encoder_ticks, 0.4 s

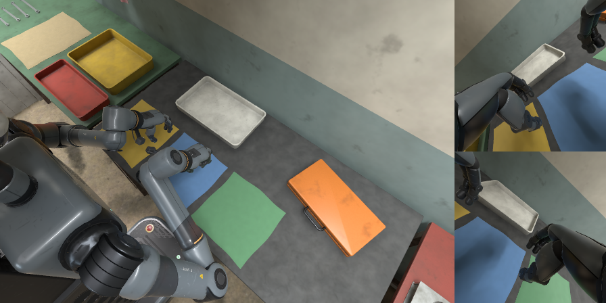R joints 16 37 -46 144 5 -104 62, 420 -94 156, 1 0 -100, 100 -1 1, 45, tips 17 16 123, 26 78 125, 6 77 125, -13 41 67. L joints 15 36 -45 144 5 -104 59, 421 95 156, 1 0 -100, -100 1 -1, 46, tips 17 -15 124, 26 -78 125, 6 -78 125, -13 -40 67. Torso joints 659. Base. Camera 184 -435 977, 37 31 -88, 65 -76 0
2228,2471,1522,3684,2106,866,2751,45,17,16,123,26,78,125,6,77,125,-13,41,67,2213,2454,1539,3681,2101,869,2717,46,17,-15,124,26,-78,125,6,-78,125,-13,-40,67,659,0,0,2048

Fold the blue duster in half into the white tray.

2234,2470,1519,3682,2109,864,2747,45,17,16,123,26,77,124,6,77,125,-13,41,66,2213,2455,1542,3683,2103,869,2716,46,17,-16,124,26,-78,125,6,-79,125,-13,-40,67,659,0,0,2031
